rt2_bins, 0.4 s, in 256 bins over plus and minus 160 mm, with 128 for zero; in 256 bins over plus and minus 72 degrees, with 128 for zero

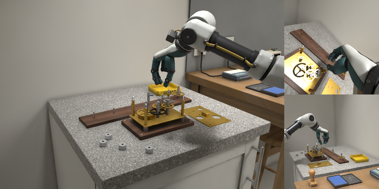R 526 -439 994, 8 -1 -100, 95 -29 8, 15, tips 15 32 124, 24 61 125, 6 62 126, -10 40 66, -21 39 59. Base. Camera 198 306 1227, 45 -83 -32, -88 -48 0

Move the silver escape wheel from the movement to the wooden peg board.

0 106 141 128 126 127 135 215 128 128 128 128 128 128 128 128 128 128 128 128 128 128 128 128 128 128
